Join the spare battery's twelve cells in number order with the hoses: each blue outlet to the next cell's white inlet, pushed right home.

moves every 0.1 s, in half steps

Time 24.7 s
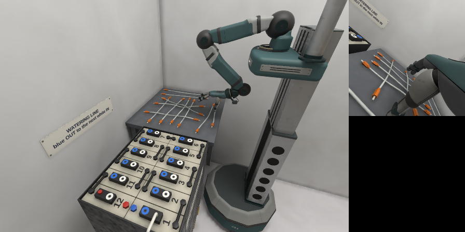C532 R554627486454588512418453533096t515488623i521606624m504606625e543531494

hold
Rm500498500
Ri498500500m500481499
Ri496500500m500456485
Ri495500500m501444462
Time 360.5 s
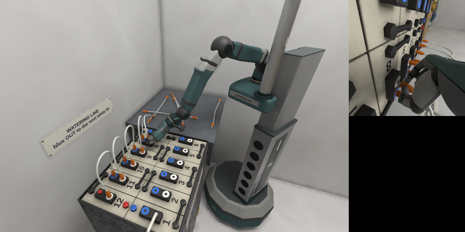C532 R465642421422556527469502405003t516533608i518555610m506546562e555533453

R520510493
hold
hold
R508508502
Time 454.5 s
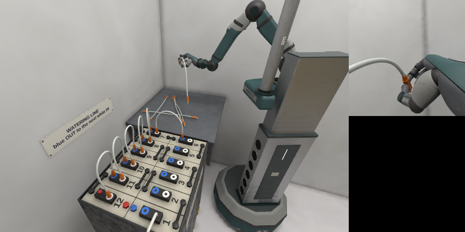C532 R509575546410543505474436572002t518535605i518557608m507545562e606498503

hold
Rt502523486
hold
hold
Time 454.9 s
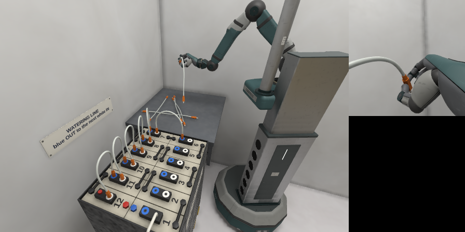C532 R509575546410543505474436572001t519535605i518557608m507545563e606498503

hold
hold
hold
hold
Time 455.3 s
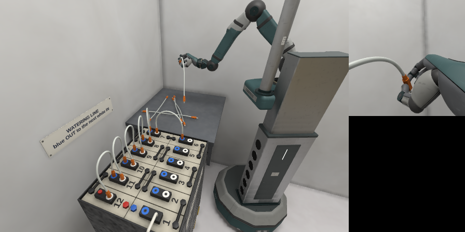C532 R509575546410543505474436572001t519535605i518557608m507545563e606498503

hold
hold
hold
hold
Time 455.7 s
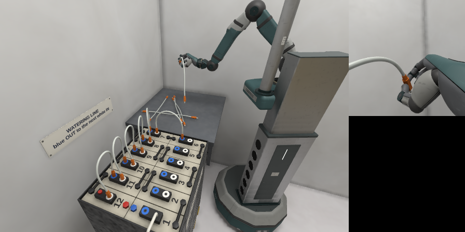C532 R509575546410543505474436572001t519535605i518557608m507545563e606498503

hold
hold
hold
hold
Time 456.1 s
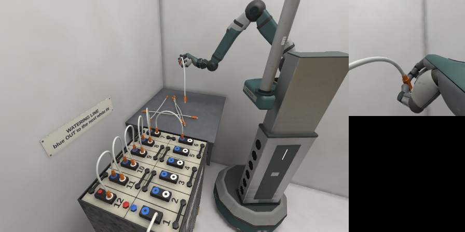C532 R509575546410543505474436572001t519535605i518557608m507545563e606498503

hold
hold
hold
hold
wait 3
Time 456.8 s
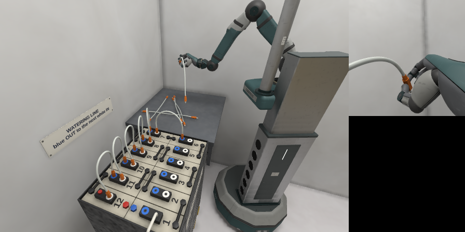C532 R509575546410543505474436572001t519535605i518557608m507545563e606498503

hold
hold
Rt501522487i506476479 B498500500
B492500500
B483500501
